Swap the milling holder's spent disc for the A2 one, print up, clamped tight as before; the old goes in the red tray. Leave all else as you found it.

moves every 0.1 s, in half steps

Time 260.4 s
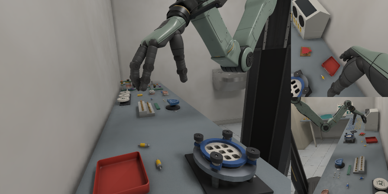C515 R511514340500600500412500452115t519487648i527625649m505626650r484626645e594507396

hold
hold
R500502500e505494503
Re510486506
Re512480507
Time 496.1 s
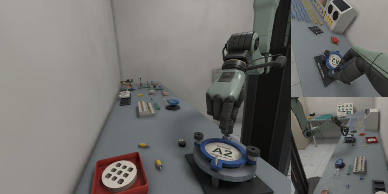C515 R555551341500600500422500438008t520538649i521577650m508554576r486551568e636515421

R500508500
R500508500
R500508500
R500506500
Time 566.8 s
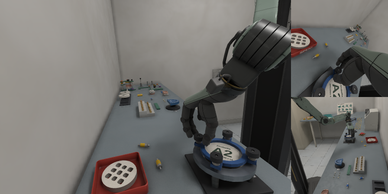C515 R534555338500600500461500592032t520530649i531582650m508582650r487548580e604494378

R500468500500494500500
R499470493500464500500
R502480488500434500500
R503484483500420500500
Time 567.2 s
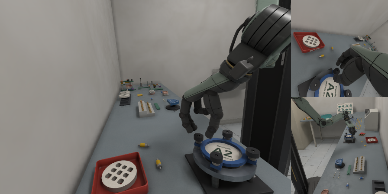C515 R534549336501600500432500573032t520530649i531582650m508582650r487548580e609499383

R502490480500416500500
R502496480499414502500
R500500484499418502500
R500500484499422502500
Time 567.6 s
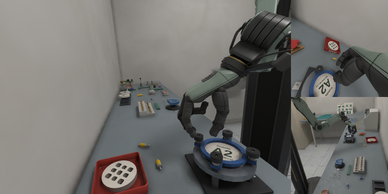C515 R534548332500600501402500518032t520530649i531582650m508582650r487548580e617506395

R502500485497424501500
R501502487498428499500
R501502487498432499500
R501500487497434501500
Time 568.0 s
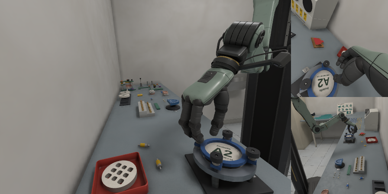C515 R534548329500600501407500464032t520530649i531582650m508582650r487548580e620510403

R500500488497436501500
R500500488498436499500
R500500488498436499500
R500500488498436499500
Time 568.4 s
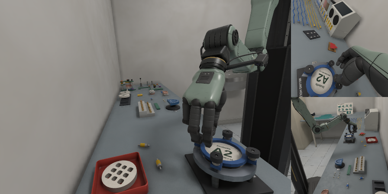C515 R535548326499600501435500424032t520530649i531582650m508582650r487548580e617509405

R500500488498436499500
R499500486498436499500
R499500486499434497500
R501500487499430497500
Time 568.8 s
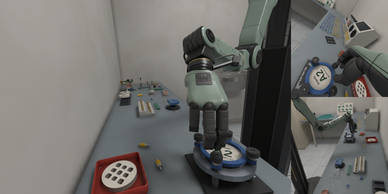C515 R535548323499600500481500402032t520530649i531582650m508582650r487548580e607506403

R502500485499428497500
R500500484499428497500
R500500484501430498500
R500502484500434500500
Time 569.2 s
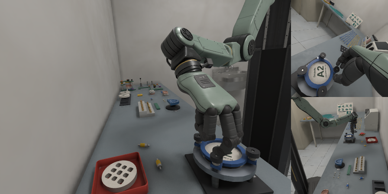C515 R535549320499600500535500406032t520530649i531582650m508582650r487548580e593496395

R501504487498444499500
R500506491499456497500
R501508494501462498500
R500508491502462501500
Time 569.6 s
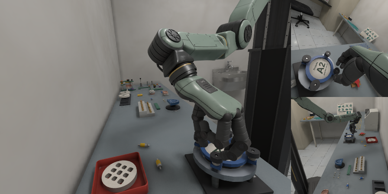C515 R535550318500600500565500424032t520530649i531582650m508582650r487548580e582485387

R500508491500464500500
R500518496500478500500
R500528500t500501500i500499500m500499500
R502522501t500505500i500496500m500495500
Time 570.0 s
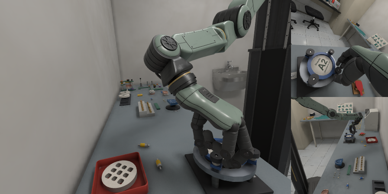C515 R535555317500600500575500434031t520531649i531581650m508581650r487548580e576475381

R500506500500500500500i500496500
Rt500505500i500496500m500495500
Rt500504500i500496500m500495500
Rt500504500i500496500m499500500
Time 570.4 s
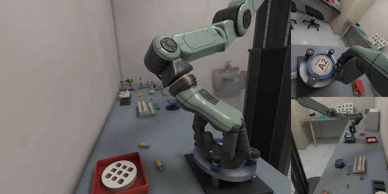C515 R535555317500600500575500434021t520536649i531576650m508576650r487548580e576474381

Rt500499500i500495500m500501500
Ri500495500
Rt500509498i499497499m500494498r500500499
Rt501519495i498493497m499490497r500500496
Rt502521494i498492497m499489496
